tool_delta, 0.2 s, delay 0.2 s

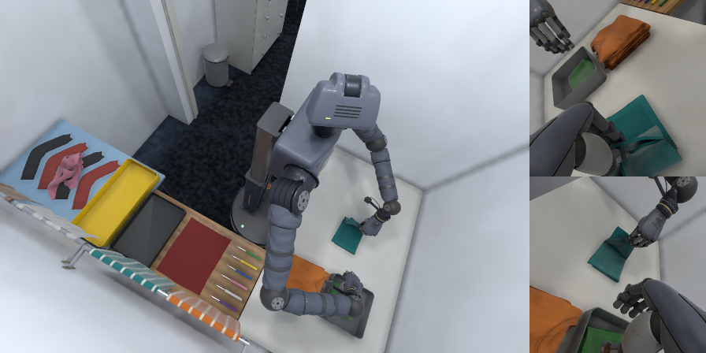R 487 1124 -46, 2 99 -12, 61 8 79, 49, tips 15 15 124, 21 79 125, 4 78 125, -12 79 122, -28 81 109. L 652 1185 223, 9 98 15, 51 -17 84, 0, tips 16 -37 124, 21 -50 126, 4 -46 125, -12 -47 121, -28 -49 109. Base. Camera 2085, 11 92 38, 99 -12 0

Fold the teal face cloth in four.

R500500500500500500501t500500500m500501500r500501500 L501455515491500500500t506455472i496528484m502513492r500500500l500500500 B500500500
